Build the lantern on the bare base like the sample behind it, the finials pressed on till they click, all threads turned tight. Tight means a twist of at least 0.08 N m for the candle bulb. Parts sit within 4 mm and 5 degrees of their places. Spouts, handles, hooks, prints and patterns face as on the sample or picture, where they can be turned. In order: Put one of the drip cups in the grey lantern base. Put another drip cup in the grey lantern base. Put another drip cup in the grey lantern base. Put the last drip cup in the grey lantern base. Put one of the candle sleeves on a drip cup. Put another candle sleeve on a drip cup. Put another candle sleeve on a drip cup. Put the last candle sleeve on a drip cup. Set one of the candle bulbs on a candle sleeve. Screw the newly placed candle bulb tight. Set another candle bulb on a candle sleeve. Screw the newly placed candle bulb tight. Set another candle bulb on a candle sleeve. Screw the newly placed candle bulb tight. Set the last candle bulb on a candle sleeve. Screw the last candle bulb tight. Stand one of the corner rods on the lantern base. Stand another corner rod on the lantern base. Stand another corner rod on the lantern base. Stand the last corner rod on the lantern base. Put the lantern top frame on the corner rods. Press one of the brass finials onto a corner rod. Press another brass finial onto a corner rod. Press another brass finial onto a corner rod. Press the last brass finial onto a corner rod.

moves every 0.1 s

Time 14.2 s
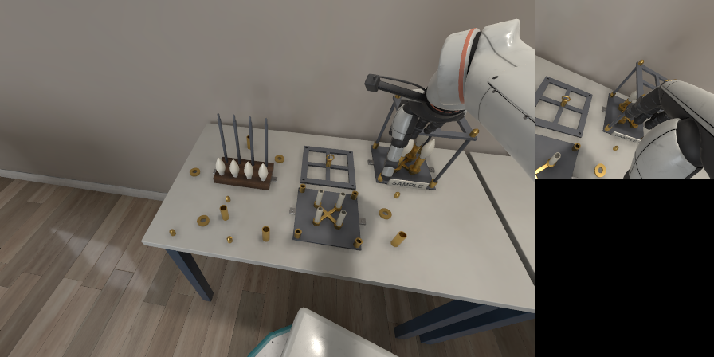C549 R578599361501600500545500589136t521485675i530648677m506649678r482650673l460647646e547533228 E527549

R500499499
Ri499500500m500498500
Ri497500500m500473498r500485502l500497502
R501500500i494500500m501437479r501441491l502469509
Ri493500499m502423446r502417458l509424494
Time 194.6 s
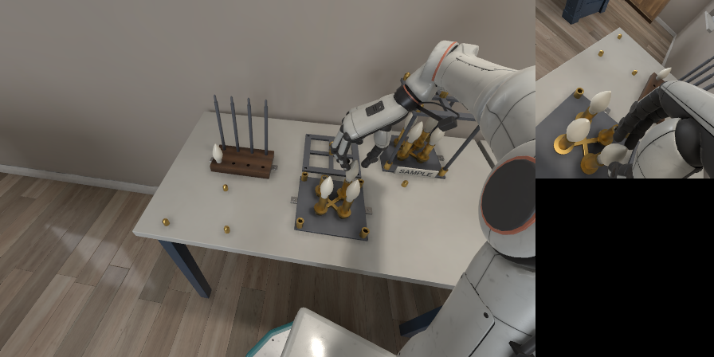C549 R566624375510600502400509502029t521541676i533592678m509592678r486557594l470556584e562539279 E527549

R500500499498475501500
hold
hold
R500499499499500500500
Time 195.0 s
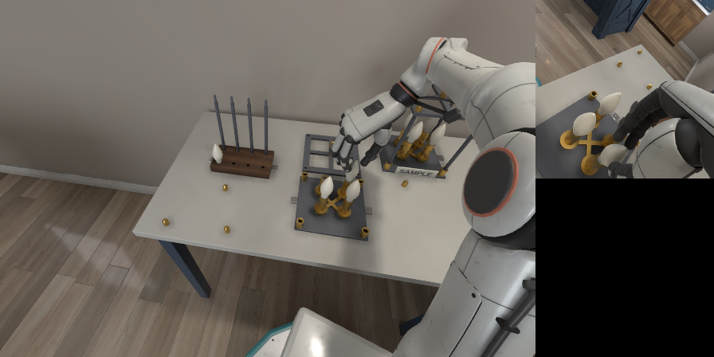C549 R566624375508600502401509488029t521541676i533592678m509592678r486557594l470556584e563542285 E527549

R500500499
hold
hold
Ri500499500
Rt500505500i500494500m500496500
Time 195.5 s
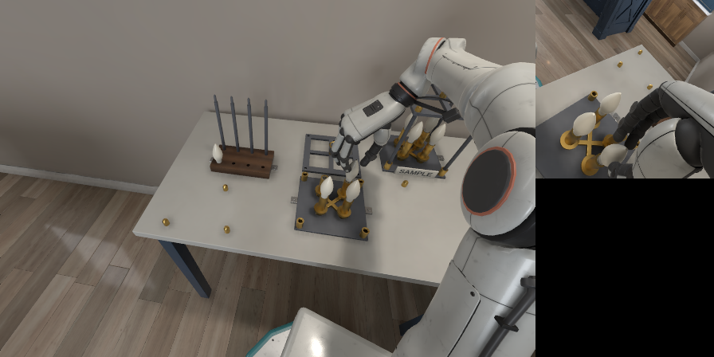C549 R566624375508600501401509488029t521541676i533591678m509592678r486557594l470556584e563542285 E527549

R501500498
R501501498i500494499m500496500
Rt500504500i500494499m500496500
R500499499i500499500m500496500
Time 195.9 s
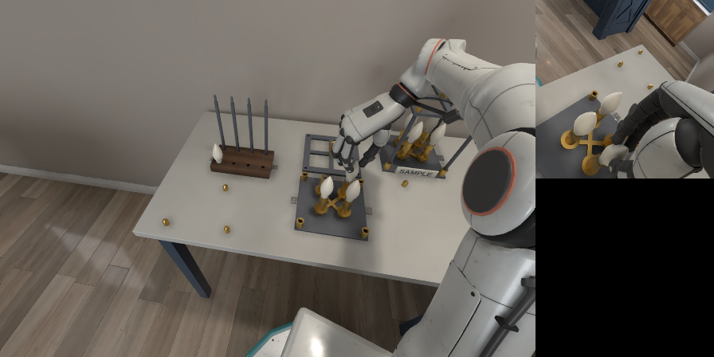C549 R566625375508600501401508488017t521547676i534584678m509587678r486557594l470556584e564542285 E527549

R500499499500503500500t500504500m500501500
R501499499500520499500t500504500i500501500m500501500
R501499499500538500500t500501499i500498499m500498499
R500499499501545500500t501505498i499495498m500494498r500501498l501500498
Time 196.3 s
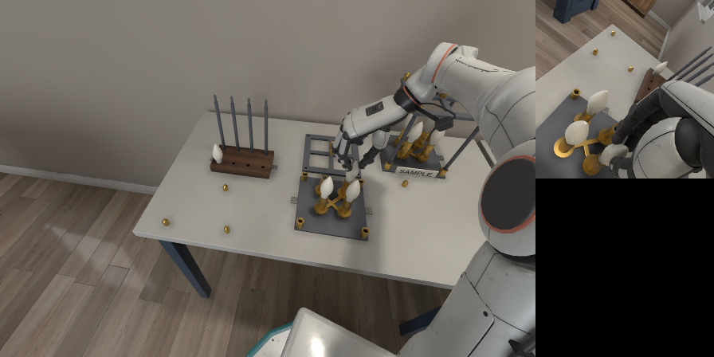C549 R566625375509600497404509525016t521549676i534585678m509587678r486557594l470556584e562539279 E527549

R500499499501545500500t502510497i499492498m500492497r500500496l501501496
R501499498501543500500t502514496i499492498m500491497r500500496
R501499498502541500500r500500496l501501496
R501499498502539499500r500500496l501501497
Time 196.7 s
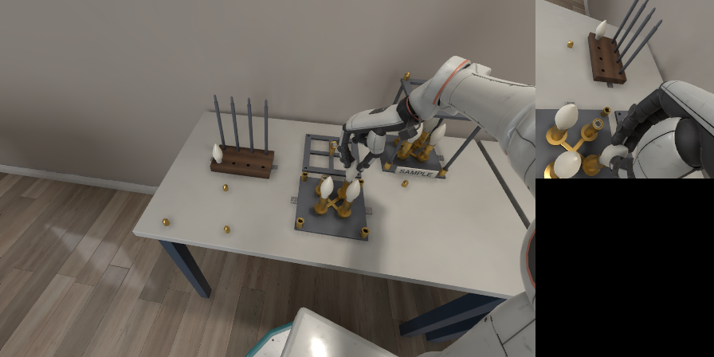C549 R566625375505600492437509577013t521550676i534583678m509586678r486557588l470557579e557534264 E527549

R501499498501536499500r500501496l501501497
R500499498501533499500r500501496l500501497
R500499498501530499500
R500499498501527499500r500501496l500501497
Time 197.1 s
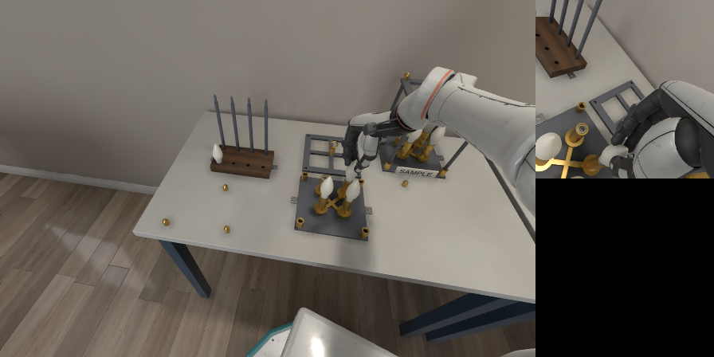C549 R566625375502600491476509597013t521550676i534583678m509586678r486558584l470558576e553532253 E527549

R500499498500526499500
R500499498500525499500m499491496r500501497l500501497
R500499498500525499500r499502498
R500499498500525499500
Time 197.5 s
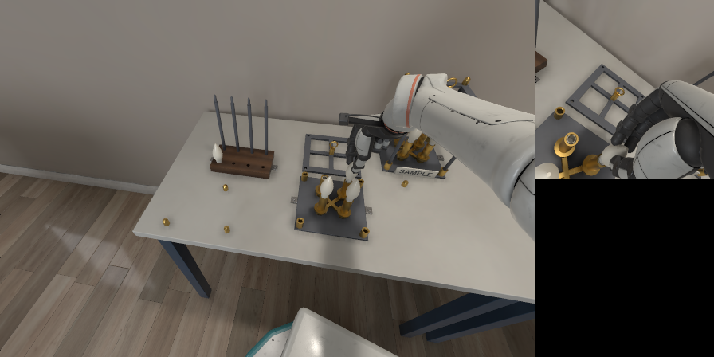C549 R566625375498600492519508598013t521550676i534583678m509586678r486559580l469559573e551531248 E527549

R500499499500526499500
R500499499499527499500r500502499
R500499499499528500500
R500499499499531500500
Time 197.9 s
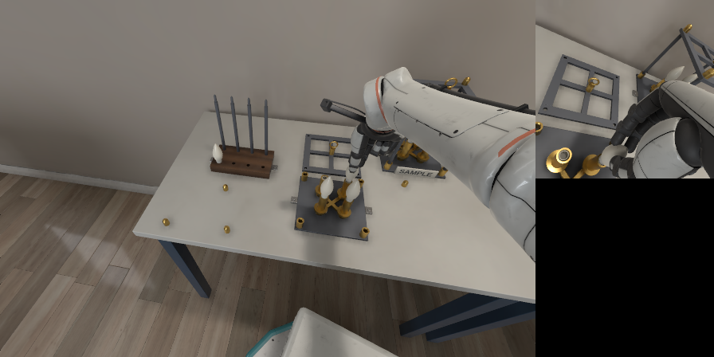C549 R566625375494600493557509582013t521550676i534583678m509586678r486561580l469559572e551531248 E527549

R500499498499536499500
R500499499499540499500
R500499499499543500500
R500499499499547500500
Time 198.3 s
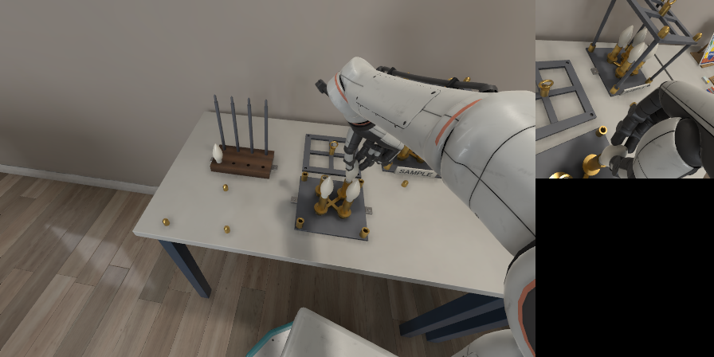C549 R566625375492600497590509542013t521550676i534583678m509585678r486561580l469559572e550532258 E527549

R500499499498549500500
R500499499498549500500
R500499499499550500500
R500499499499551501500
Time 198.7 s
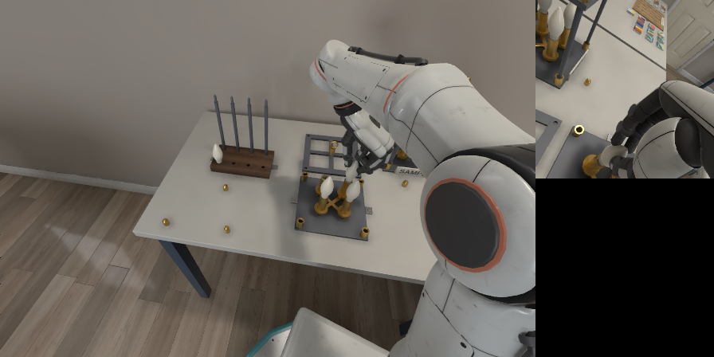C549 R566625375493600505591508460013t521550676i534583678m508585678r486561580l469559572e548538277 E527549

R500500499499553501500
R500500500499555501500
R500500500499556501500
R500500500500557502500
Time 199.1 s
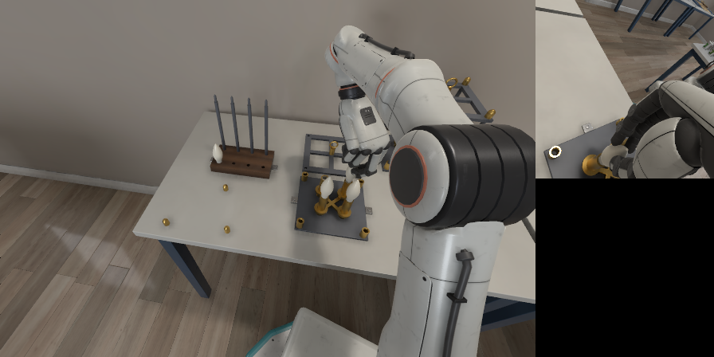C549 R566625375498600508532508406013t521550676i534583678m508585677r486561580l469559572e551547295 E527549

R500500500500554501500
R501500499500551501500
R501500499501548501500
R501500499501545501500
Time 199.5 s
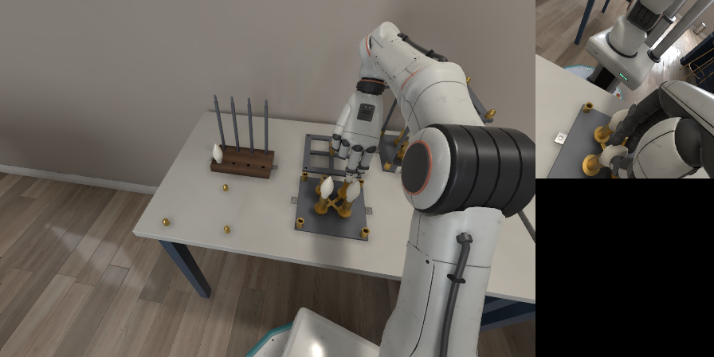C549 R566625375505600507458509409013t521550676i534582678m508585677r486561580l469559572e558552300 E527549

R501499500501538501500
R501499499501521502500
hold
R501499499
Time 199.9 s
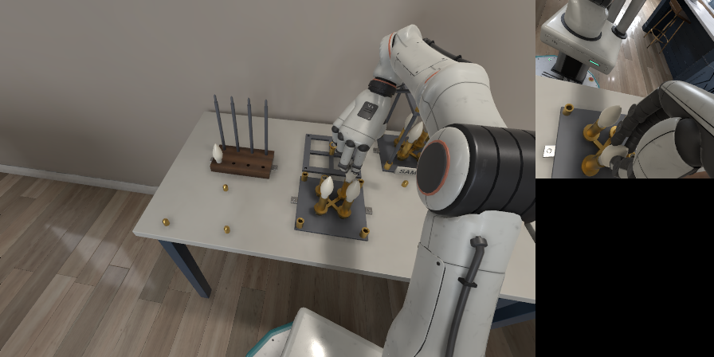C549 R566625375505600506436508424012t521550676i534582678m508585677r486561580l469559572e561551298 E527549

hold
Rt502509498i499496499m500495498
Rt500502500i500499500m500499500
R501498499t500499500i500501500m500501500
Rt500498500i500501500m500502500
R501498499501495499500t500498500i500502500m500502500
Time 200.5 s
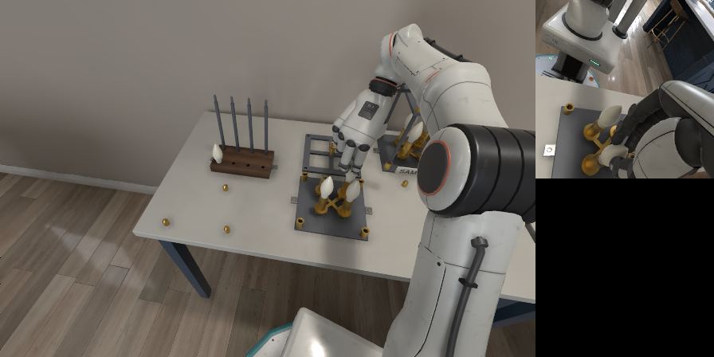C549 R566625375505600507436508424015t521549676i534584678m508587678r486561580l469559572e561551298 E527549

R500498498501479499500t500497500i500502500m500503500
R500499498500464500500t500495500i500505500m500505500r500499502l500499502
R500500499499457500500t500495500i499505500m500503500r500500505l500499505
R500500499499454499500m500501500r500497508l500498506
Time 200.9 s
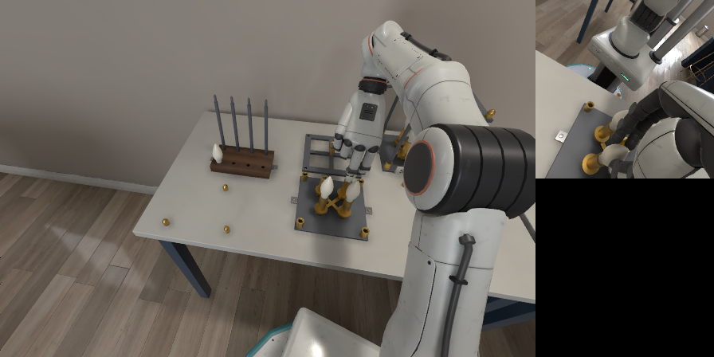C549 R566625375502600509469509405023t521545676i534588678m508591678r486561581l469559573e557551300 E527549

R500499499500451499500r500499504l502496506
R500499498500446499500r500496506l502497505
R500499498500445499500r500498507l501499505
R500499499500444499500r500498505
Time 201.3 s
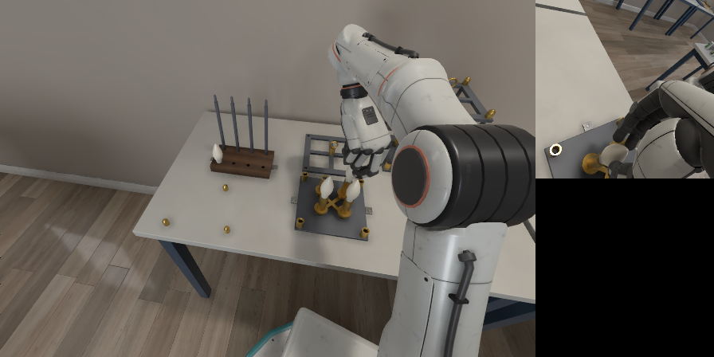C549 R566625375494600508552510415027t521543676i533591678m508591678r486557591l470555582e550546293 E527549

R500498499500445499500r500500503
R500498499500447499500r500501501l500500501
R500498499501449499500
R500499498501450499500
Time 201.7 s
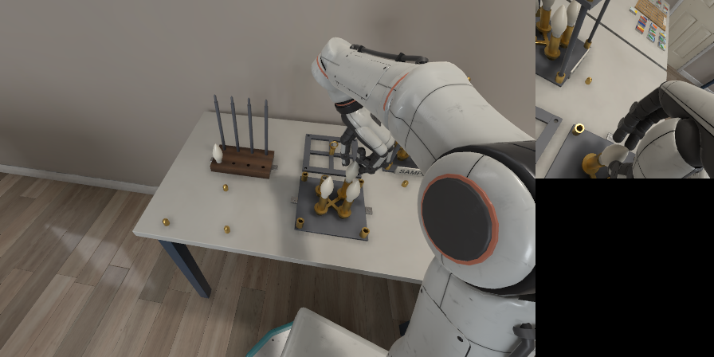C549 R566625375491600501597509479027t521543676i533591678m508591678r486557594l469555584e548537275 E527549

R500499498502451499500
R500499499502452500500
R500498499501453500500
R500498498501455500500
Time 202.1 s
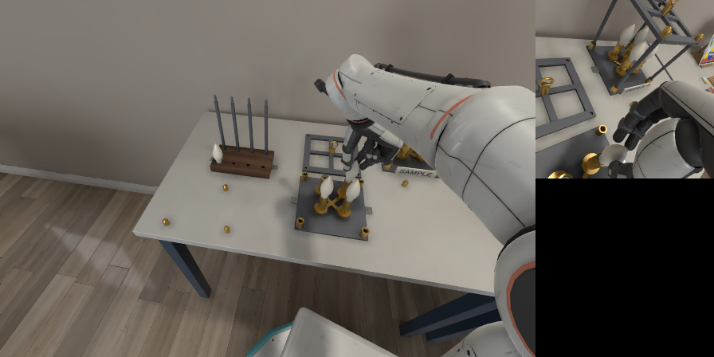C549 R566625375493600494586509549027t521543676i533591678m508591678r486557594l469555584e550532258 E527549

R500499498502458500500
R501499499502464501500
R501498499502469501500
R501498499502471501500
